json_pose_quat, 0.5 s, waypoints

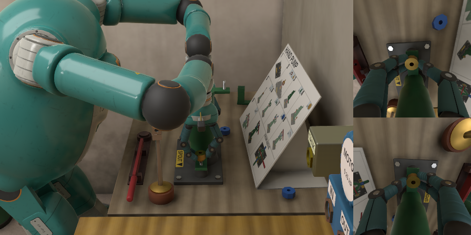R 406 -103 79, 1 1 -100, -99 -11 -1, 19, tips 0 -18 145, 12 18 146, -12 18 146. L 403 69 79, 1 1 -100, 100 -10 1, 19, tips 0 19 145, 12 -16 147, -12 -17 146. Base. Camera 437 -1281 757, -7 90 -44, 100 6 -4
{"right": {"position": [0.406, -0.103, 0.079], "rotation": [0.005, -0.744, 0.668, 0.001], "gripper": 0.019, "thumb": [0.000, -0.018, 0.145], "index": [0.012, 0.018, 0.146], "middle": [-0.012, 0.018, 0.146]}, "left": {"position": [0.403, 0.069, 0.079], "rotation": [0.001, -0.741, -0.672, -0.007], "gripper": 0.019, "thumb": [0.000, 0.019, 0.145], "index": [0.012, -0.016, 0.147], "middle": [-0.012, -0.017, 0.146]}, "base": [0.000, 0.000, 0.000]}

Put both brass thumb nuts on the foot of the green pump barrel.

{"right": {"position": [0.406, -0.103, 0.071], "gripper": 0.004, "thumb": [0.000, 0.001, 0.136], "index": [0.012, 0.002, 0.140], "middle": [-0.012, 0.002, 0.140]}, "left": {"position": [0.403, 0.069, 0.071], "gripper": 0.004, "thumb": [0.000, -0.001, 0.136], "index": [0.012, -0.001, 0.141], "middle": [-0.012, 0.001, 0.139]}}
